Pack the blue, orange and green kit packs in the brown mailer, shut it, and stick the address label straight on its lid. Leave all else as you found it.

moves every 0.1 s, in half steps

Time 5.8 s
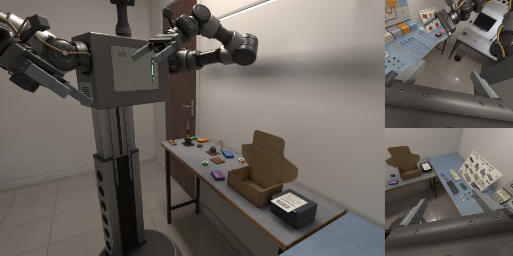C515 R438512356582557492512471405110e333437370 L459488419439552440427492568110e557474480

B500500434
B500500442
R502498502 B500500448
B500500456
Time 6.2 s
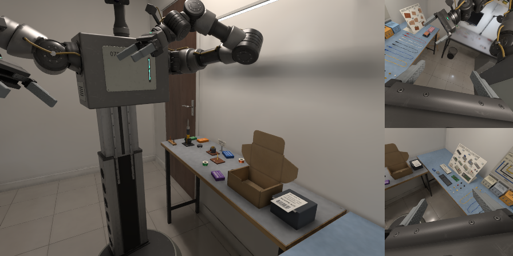C515 R416512355579557479496471405110e313437386 L447488413430552451439492579110e553474456

R504500502e494510497 B500500464
Re492516497 B500500472
Re490518497 B500500480
Re488518499 L502500500 B500500489
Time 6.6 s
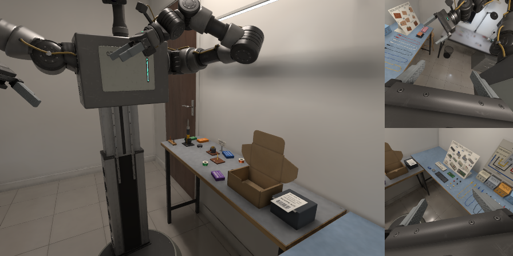C515 R406512355577557473489470405110e303440395 L441488411426552457445492583110e549474444

R504498502e474546497 B503500497
R504500502 L504500502 B513500501
B527500501
B541500500
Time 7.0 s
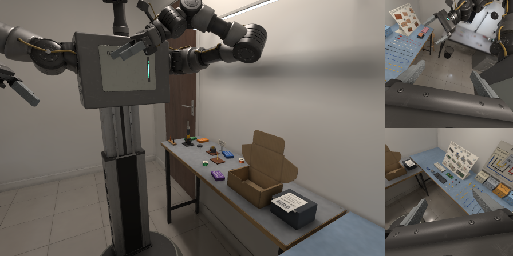C515 R409511351578557472488470405110e302446391 L444487407427552456445493584110e552474439

B552500500
B559500501
B564500500
B563500500
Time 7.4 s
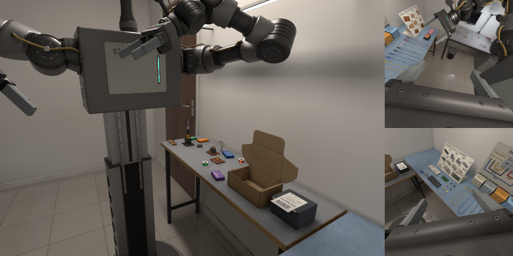C515 R424512328577557473488471405110e315446372 L459488384426552457445492583110e565474420

B560500500
B552500500
B541500500
B529500500
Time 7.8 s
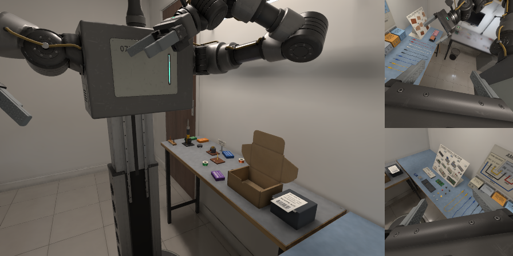C515 R435512311577558473489471405110e327446353 L470488367426552457446492583110e576474401

B515500500
B504500503
B500500511
B499500521
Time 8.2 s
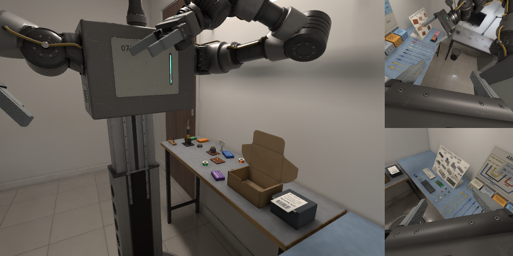C515 R438512310578557474490470405110e330446349 L472487367427552455444493582110e579474400

Re518468500 B499500530
Re512478501 B500500539
R508500497 B500500547
Re492514499 L504500502 B500500556
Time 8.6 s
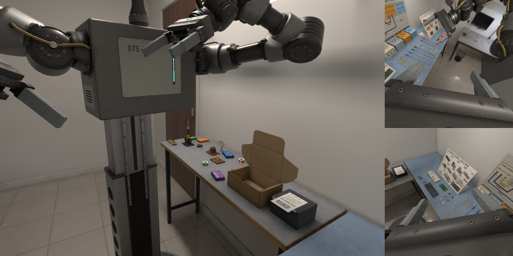C515 R454512309580557484501471404110e342443337 L482488369433552447435492575110e583474414

B500500563
R498498504 B500500569
Re498510496 B500500574
B500500579
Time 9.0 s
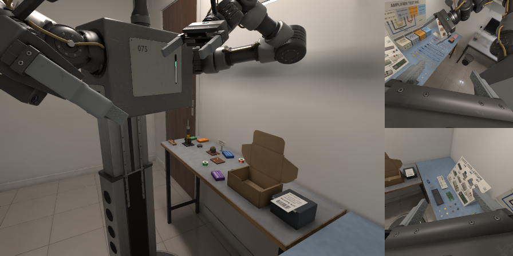C515 R477512313582557498518470406110e363445318 L493487377443552436423492563110e586474440

R504500500 B500500583
B500500585
B500500586
B500500587
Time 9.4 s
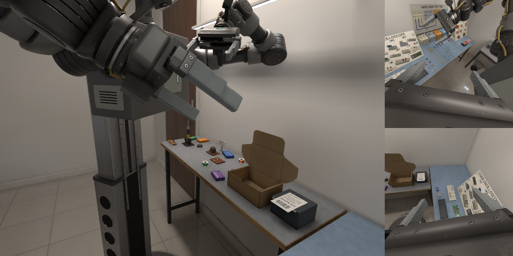C515 R512512326580557520543471414110e396445302 L510488392462552423409492540110e583474474

B500500586
L500500502 B500500583
B500500580
B500500576
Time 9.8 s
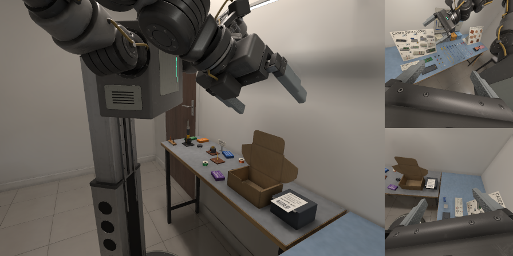C515 R538512344573557538562471427110e431445293 L521488408481552417402492517110e572474505

B500500573
B500500566
B500500558
R498500498 B500500551
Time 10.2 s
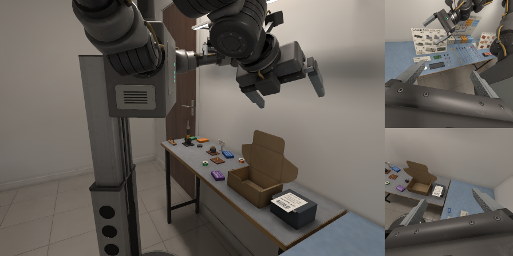C515 R553512361565557550573471438110e461445293 L526488421495552415400492501110e558474529

L500500496 B500500543
B500500535
B500500526
R498500498 L498500500 B500500516
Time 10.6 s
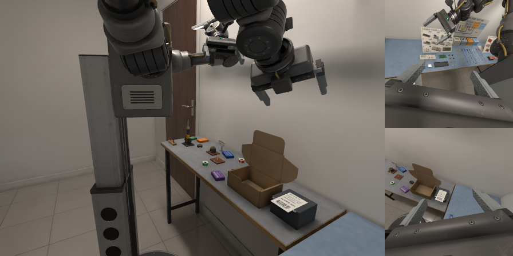C515 R562512373559557556579471447110e477445295 L528488430505552415401492489110e549474539

R498500496 L498500498
hold
hold
hold
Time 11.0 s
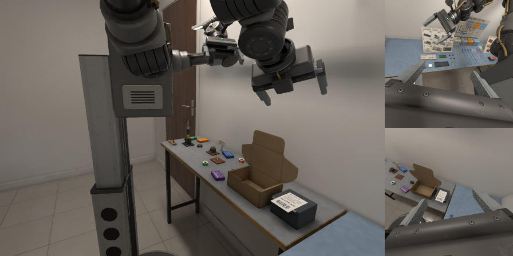C515 R562512373559557557580471447110e478445296 L528488430506552415401492489110e547474540

hold
hold
L519522510504490502496
L540546516510480503490
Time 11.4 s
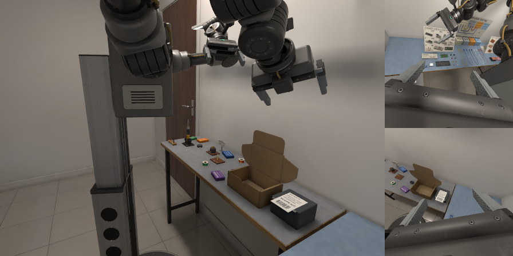C515 R562512373559557557580470447110e478445296 L529489430507553415401492487110e547474541

L559566524513472507500
L567574527515466506486
L572578531517464506500e495490509
L572578533517464506495e495486507
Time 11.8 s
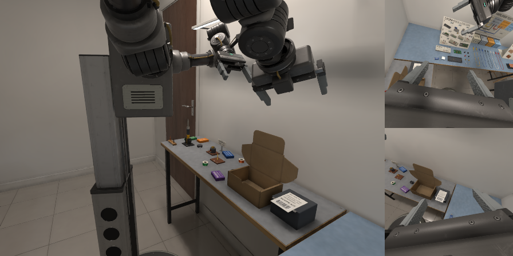C515 R562512373559557557580471447110e478445296 L544506436524563426408490461089e547477542

L566576535517462506500e496480504
L556574536515464508494e498484498
L551568541513464509500e498482496
L541564546511464509495e496476498
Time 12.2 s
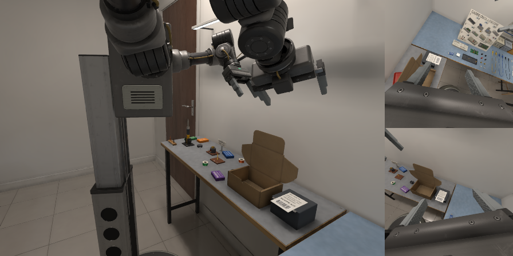C515 R562512373559557557579470447110e478445296 L555520444537571441422490439078e547474543

L532560551509462509500e498480496
L526558554509462509500e498476496
L518556554507464509500e497476494
L514554557507462509500e499478494
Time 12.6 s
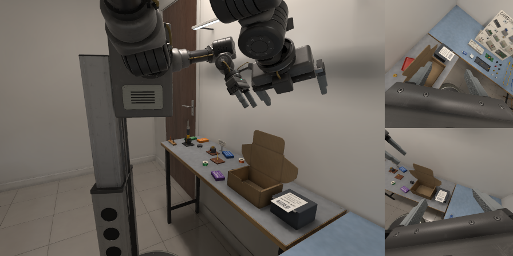C515 R562512373559557557579470447110e478445296 L560532455546577456441489420078e546469543

L508552559505462510500e497472494
L506550560505462510500e499476492
L505548562503462510500e499480492
L499548562503462512500e499478490
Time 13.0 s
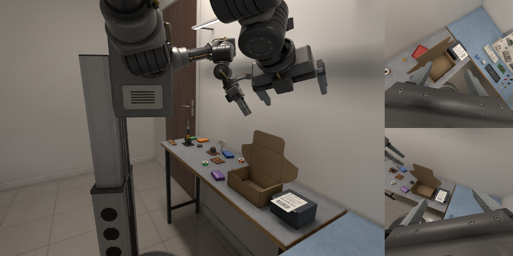C515 R562512373559557557580470447110e478445296 L562543467550581470466487407078e546466542

L497546565503462512500e499482492
L495544565503462512500e499482490
L493544567501462510500e497480492
L489542568501462510500
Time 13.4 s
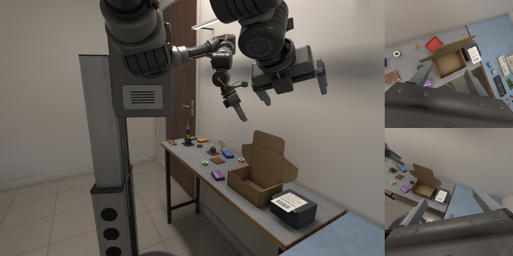C515 R562512373559557557580471447110e478445296 L560552481550585485493486401078e545462540

L485542568501462510500
L485542568501462512500
L485542570499462512500
L485542570499460510500
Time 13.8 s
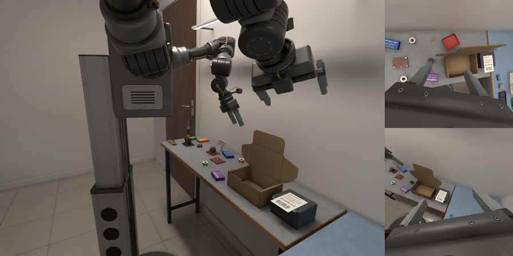C515 R562512373559557557580471447110e478445296 L557560494545589497521486403078e545465543

L485540568501462508500
L485542568501462510500
L485542568499462510500
L485542568499460510500e489522533
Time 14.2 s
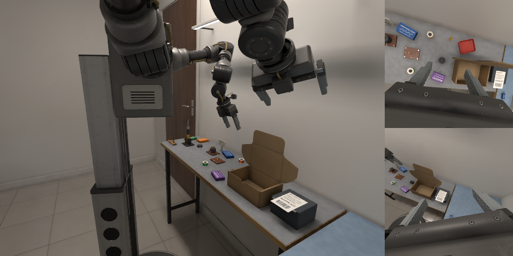C515 R562512373559557557580471447110e478445296 L554569508538592509547488413078e543471549

L487542570501462508500
L489540568501462508500
L489540568501462508500
L491540567503462508500
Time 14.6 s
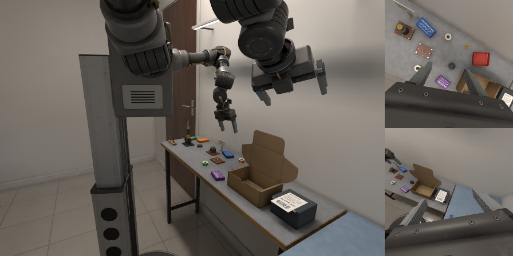C515 R562512373559557557580471447110e478445296 L552578522529594518570492429078e540476557

L493542567503462506500
L495542565503462506500
L499542564503462506500
L501542566503462506500
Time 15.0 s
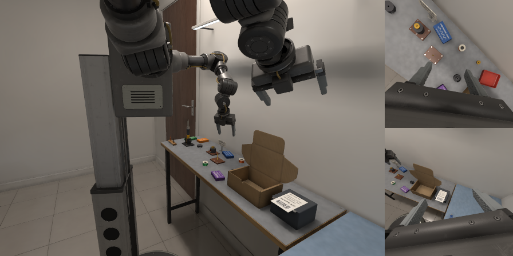C515 R562512373559557557580471447110e478445296 L551585534520594526585496447078e537482564

L503542566504462504500
L507542566506462503500
L513544565506460501500
L517544563508462501500
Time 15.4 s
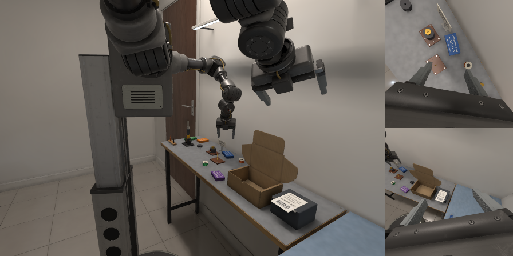C515 R562512373559557557580470447110e478445296 L553596549508594534597500476078e534488568

L521546562510462499500
L523546562510462499500
L525544564510462499500
L525542562510464499500
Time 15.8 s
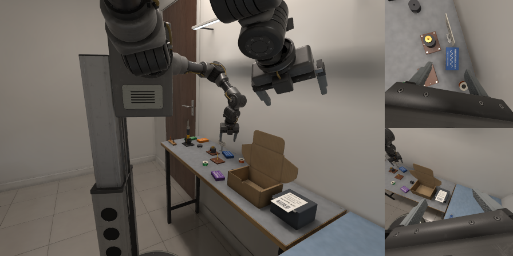C515 R562512373559557557580470447110e478445296 L558605562498591541600501503078e534496566

L522538554510468499500
L516530540508476499500
L511518523506484499500
L505508512
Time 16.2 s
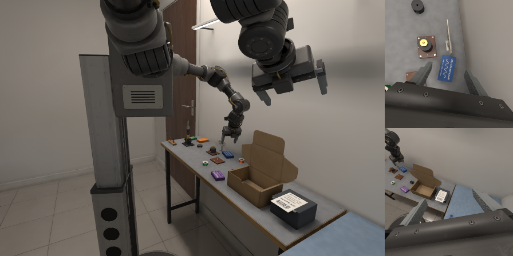C515 R562512373559557557580470447110e478445296 L561610570491589545598500519078e535503563

hold
hold
L500500500
hold
hold
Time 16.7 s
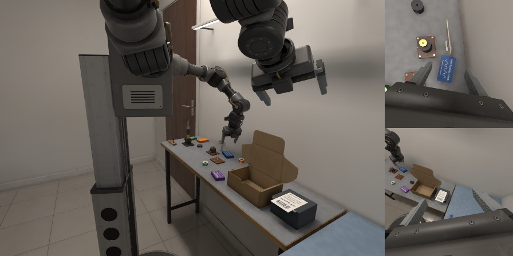C515 R562512373559557557580470447110e478445296 L561611570491589545598500519078e536503563

L500526502e494528499
L499554506e491552493
L497576510e485570490
L499578512e486568483
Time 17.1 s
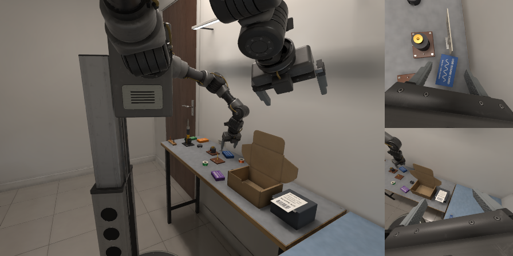C515 R562512373559557557579471447110e478445296 L561622571491589545598501519078e534512561

L497570512
L499554508500500498460
L498532504500500498460
L500514502500500498460
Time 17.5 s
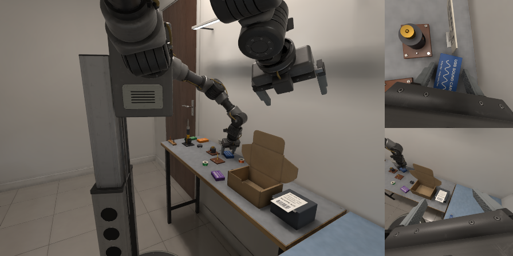C515 R562512373559557557580471447110e478445296 L560631573491589545598500519058e533521557

L500504500500500500460
L500502500500500500460
L500502500500500500490
L500502500500500500490
L500502500500500500490
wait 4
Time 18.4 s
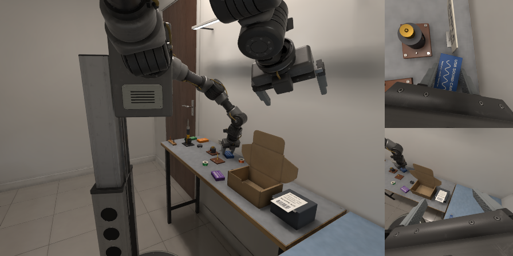C515 R562512373559557557580470447110e478445296 L561632573491589545598500519050e532522557

L505478487
L509452473
L514426460500502500500
L511420449500504500500
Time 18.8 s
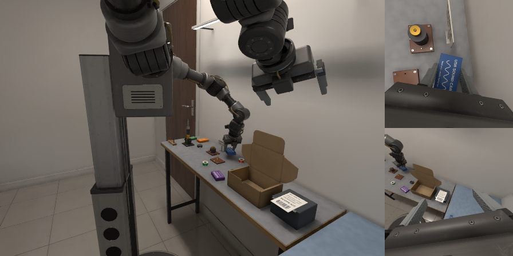C515 R562512373559557557580470447110e478445296 L562623568492589545598500518050e534516559

L505424433500510500500
L498436422500518502500
L488448409500528502500e531458469
L483454401500532502500e539452452
